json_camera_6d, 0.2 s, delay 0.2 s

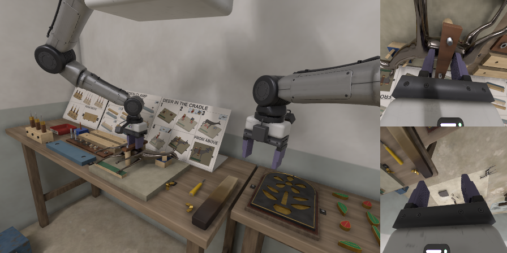R 188 80 523, -6 95 31, 72 26 -64, 70. L -242 77 877, -6 95 30, -85 -21 48, 37. Base. Camera 467, 6 -95 -31
{"right": {"position": [0.188, 0.080, 0.523], "rotation": [0.688, -0.185, 0.702, 0.723, 0.257, -0.641], "gripper": 0.070}, "left": {"position": [-0.242, 0.077, 0.877], "rotation": [-0.525, 0.227, -0.820, -0.849, -0.210, 0.485], "gripper": 0.037}, "base": [0.000, 0.000, 0.000]}

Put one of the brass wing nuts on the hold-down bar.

{"right": {"position": [0.188, 0.080, 0.523], "rotation": [0.688, -0.185, 0.702, 0.723, 0.257, -0.641], "gripper": 0.070}, "left": {"position": [-0.241, 0.061, 0.873], "rotation": [-0.524, 0.229, -0.820, -0.850, -0.208, 0.485], "gripper": 0.037}, "base": [0.000, 0.000, 0.000]}
